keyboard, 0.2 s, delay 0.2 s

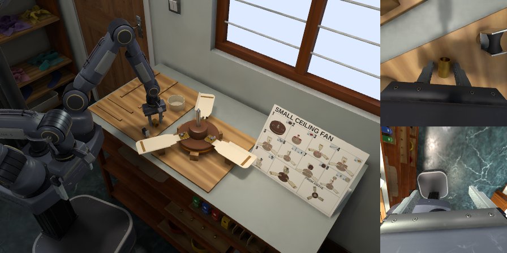R -345 801 602, 0 100 0, -39 0 -92, 110. L -188 1172 1251, 0 100 -1, -93 0 -37, 43. Base. Camera 1201, -1 69 72, 100 1 0

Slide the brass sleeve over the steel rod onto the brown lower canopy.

L> a1 w1 k8 l3
